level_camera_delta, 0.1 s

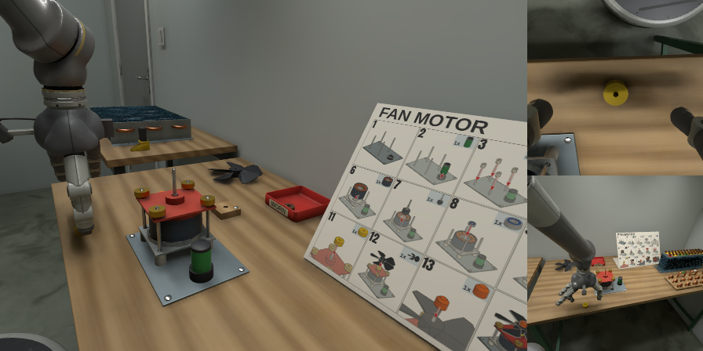R -321 249 509, -1 100 3, -52 -3 85, 116, tips 0 -74 176, 30 124 157, 0 66 178, -30 125 157. Camera 1111, 2 33 94, 100 -5 0

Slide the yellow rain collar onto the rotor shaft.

R494513501500491500484t500508500i500500500m500489500r500499501
